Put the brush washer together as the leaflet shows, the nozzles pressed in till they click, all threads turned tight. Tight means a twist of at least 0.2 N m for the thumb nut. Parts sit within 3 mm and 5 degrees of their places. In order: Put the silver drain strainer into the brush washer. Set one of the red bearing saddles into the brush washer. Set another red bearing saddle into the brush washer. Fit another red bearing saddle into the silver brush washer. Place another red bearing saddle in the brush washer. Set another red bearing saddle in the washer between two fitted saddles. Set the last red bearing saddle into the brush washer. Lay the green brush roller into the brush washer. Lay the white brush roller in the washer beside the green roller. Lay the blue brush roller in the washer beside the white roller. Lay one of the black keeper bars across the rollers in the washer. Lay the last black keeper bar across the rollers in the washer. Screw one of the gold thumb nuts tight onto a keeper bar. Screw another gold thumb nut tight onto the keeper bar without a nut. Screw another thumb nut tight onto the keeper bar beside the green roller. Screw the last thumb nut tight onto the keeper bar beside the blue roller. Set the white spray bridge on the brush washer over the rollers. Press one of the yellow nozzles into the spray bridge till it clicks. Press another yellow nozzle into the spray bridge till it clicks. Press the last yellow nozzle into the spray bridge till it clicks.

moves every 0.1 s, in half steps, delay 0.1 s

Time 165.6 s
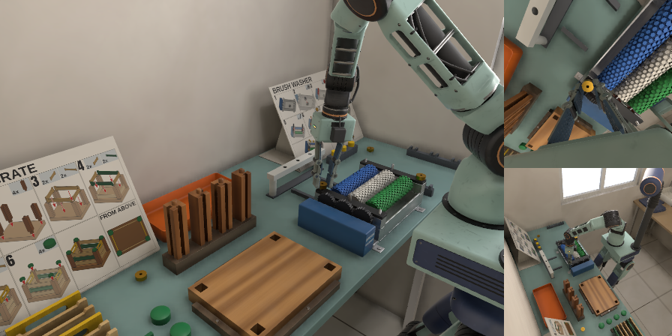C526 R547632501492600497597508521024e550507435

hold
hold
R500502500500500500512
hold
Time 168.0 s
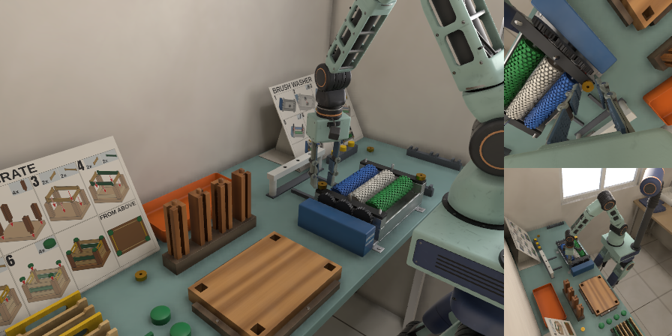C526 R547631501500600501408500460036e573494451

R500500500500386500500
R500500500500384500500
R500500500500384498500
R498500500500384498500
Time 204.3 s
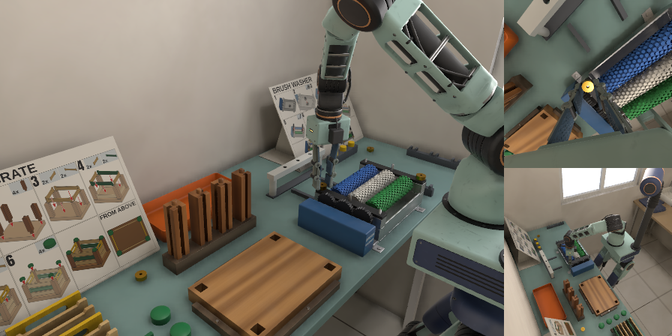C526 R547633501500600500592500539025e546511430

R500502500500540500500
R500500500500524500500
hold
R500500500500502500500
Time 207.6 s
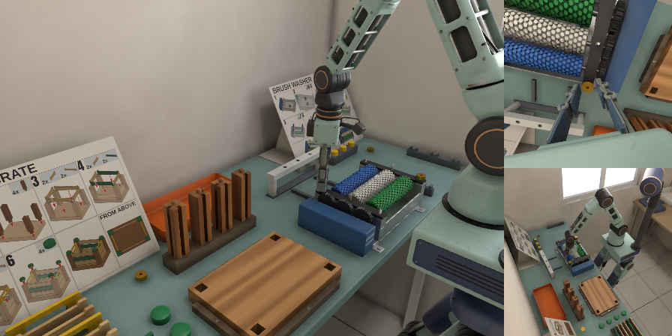C526 R547632501500600501476501403036e578493456

R498500500500384500500
R498500502500386498500
R500500500500386498500e516502517
R500502500500386500500
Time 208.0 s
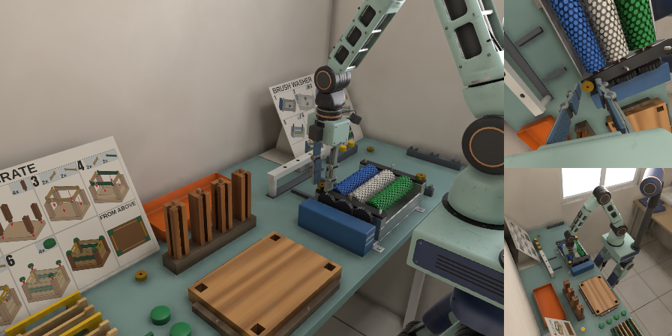C526 R547632501500600501567500426036e584493461

R502502500500386500500
R502502500500386500500
R500502498500390500500
R500502500500416500500
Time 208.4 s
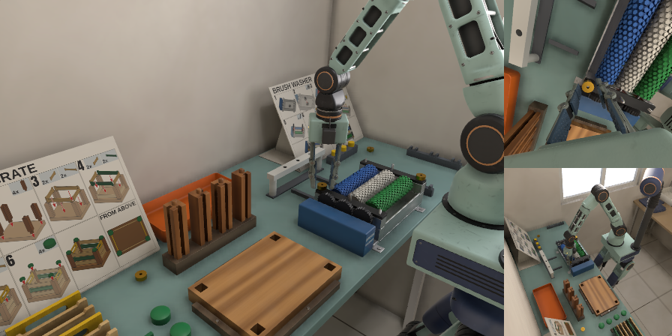C526 R547633501500600501600500504036e589494466

R500502500500448500482
R500500500500476500500
R500500500
hold
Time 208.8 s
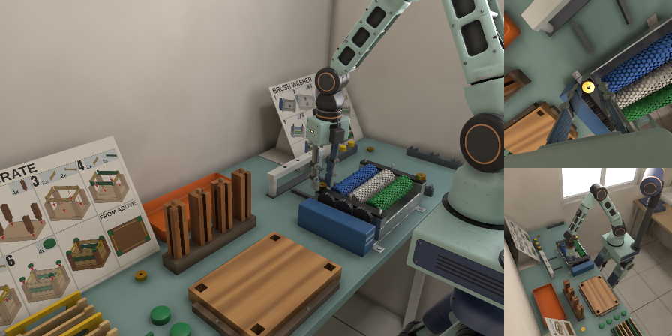C526 R547633501500600500588500547029e591494469

hold
hold
hold
R498500500500500500504
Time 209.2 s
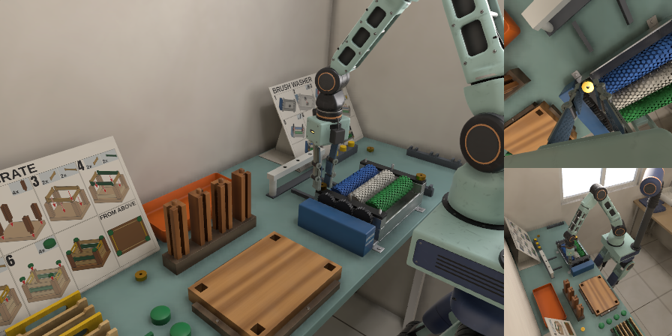C526 R547633501500600500588500548025e591494469

hold
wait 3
R498500500500502500490
hold
R498500500500506500500
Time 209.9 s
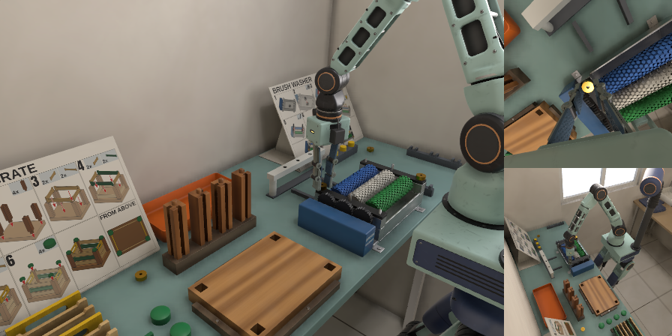C526 R547633501500600500588500548025e591494469

R498500500500516500500
R498500500500524500500
R500500500500526502500
R500500498500522502500
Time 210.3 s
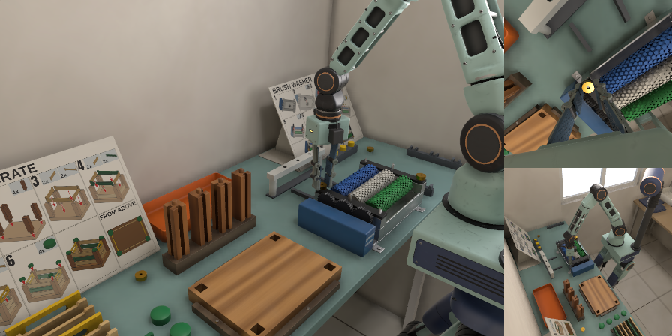C526 R547633501500600500591500541025e591494468

R500500498500514500500
hold
hold
R500500498498502500510
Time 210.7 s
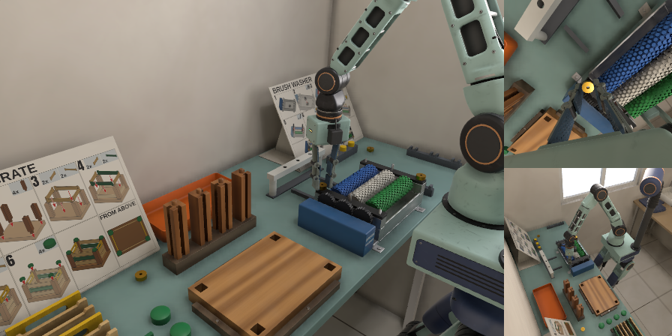C526 R547633501500600501595500532025e590494468

hold
R500500500500502500500
hold
hold
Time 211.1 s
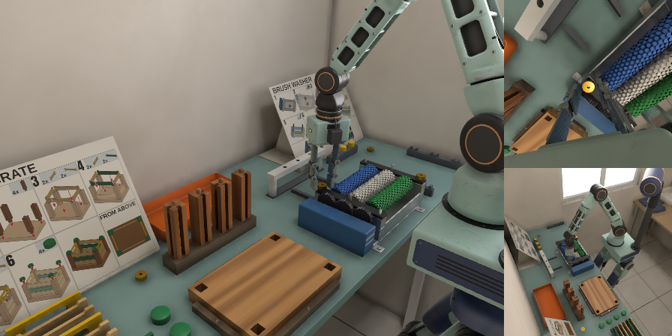C526 R547633501499600500595500532036e590494468

hold
R500486500
R500468500
R500448500
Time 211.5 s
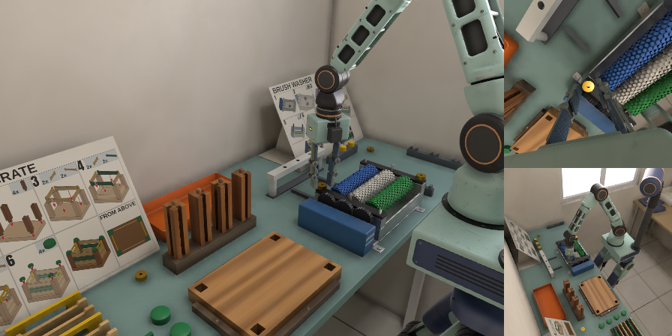C526 R547632501500600500595500531036e591493467

R500432500
R498408498
R490394494500504500503
R462408476500524500500
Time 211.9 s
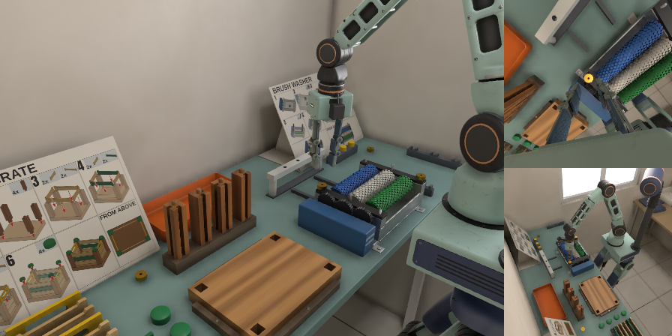C526 R547613501499600501595500531036e597488458

R431438456498548498500
R408470445498560498500
R398492439498566500500
R397500435500568500500
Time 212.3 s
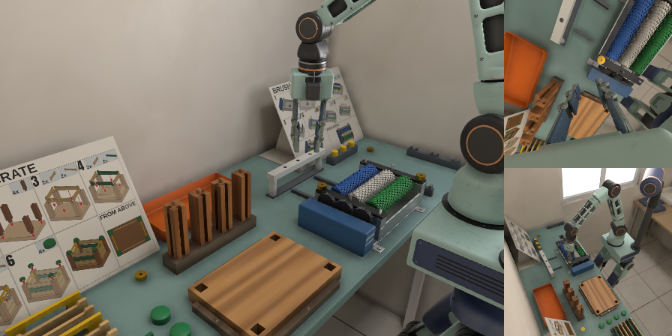C526 R531602491500600501600500495039e595486450

R397502435500568500500
R395502435498568502500
R398502437498568502500
R397500435500570502500
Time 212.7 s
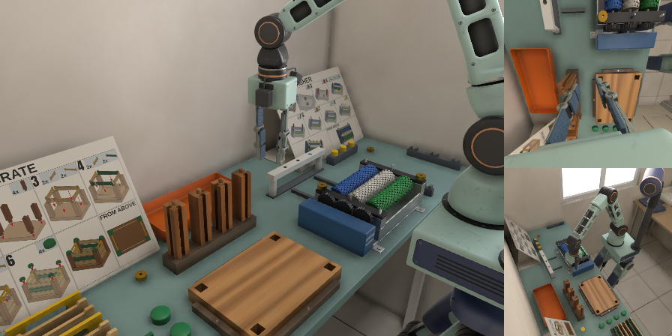C526 R508602477500600500584500446039e583490451

R397502435500570502500
R398502437500568502500
R398500439500568502500
R397500435498568502500
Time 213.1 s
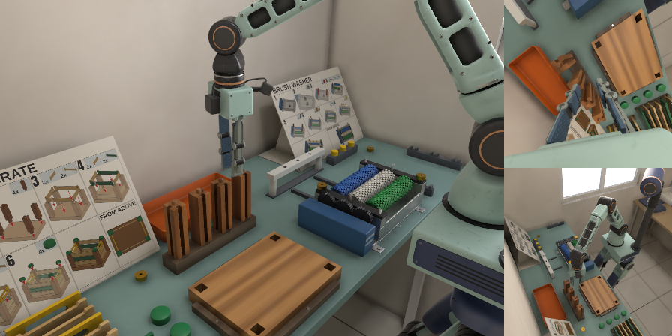C526 R485602463501600501546500411039e567497449

R399502434498568502500
R398502437500568502500
R398500437500568502500
R402500436501568504500
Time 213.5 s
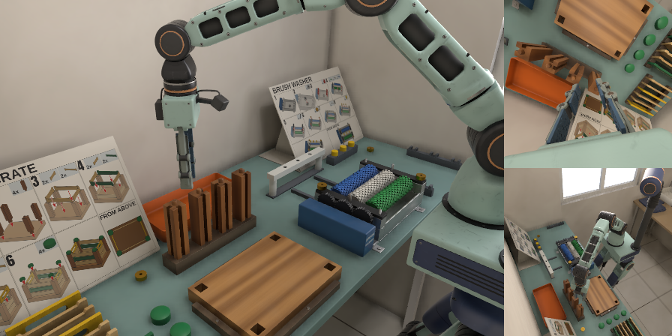C526 R463602448501600500496500400039e549509442

R406506437501568504500
R416530443500560502500
R431562456500548502500
R456592477499528504500
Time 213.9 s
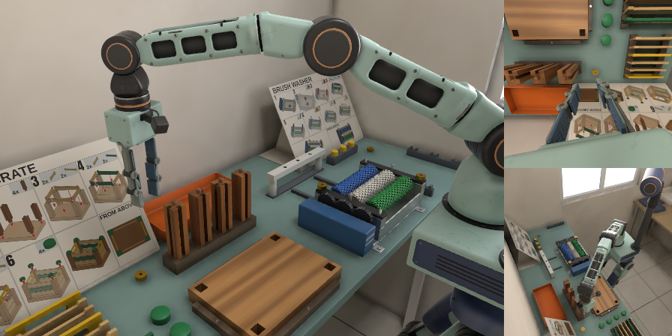C526 R444606435501600501450501413039e532531432

R480610492499510504500
R490616502
R490614502
R493592504
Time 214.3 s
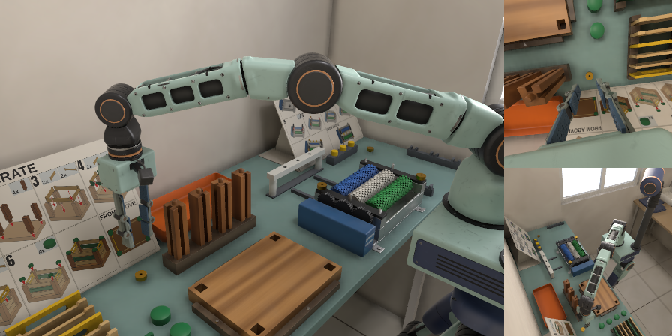C526 R439631433500600500443500418039e526546430

R497564503
R500534502
R500514500
hold
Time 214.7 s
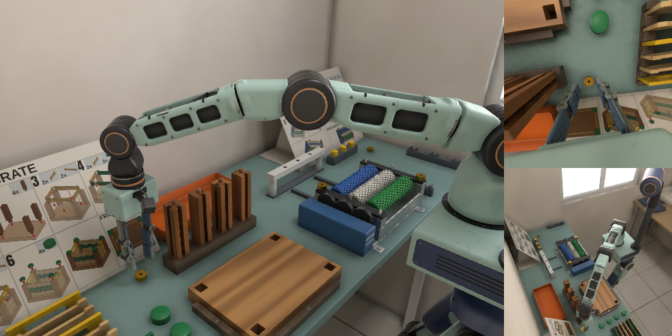C526 R438643433500600500443500418039e524554431

hold
R500500500
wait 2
R498504502500488500500
R497512503500476498500
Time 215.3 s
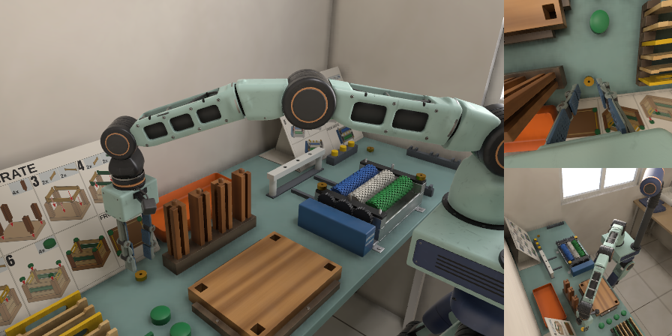C526 R438643433499600500443500418039e524554431

R498528502500482498500
R500542502
R500538502
R500530500
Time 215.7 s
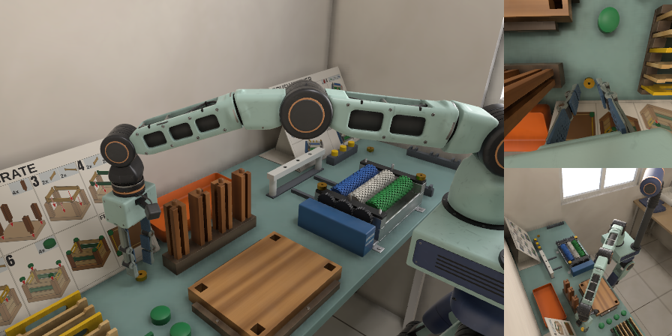C526 R438648434500600500453500412039e524560431

R500516500
R500506500
hold
R500500500500500500461
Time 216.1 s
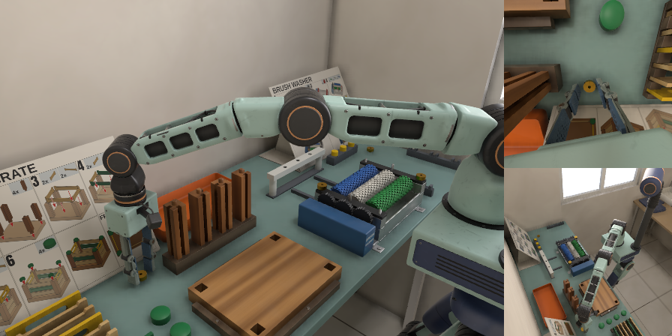C526 R438653434500600500453500412039e523562431

hold
hold
hold
hold
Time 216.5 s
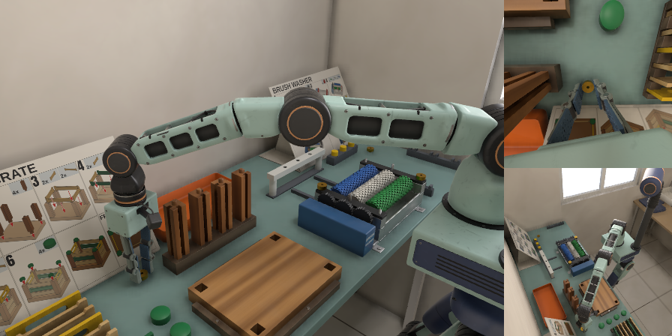C526 R438653434500600500453500412026e523562431

hold
hold
hold
R500488500
R500472500
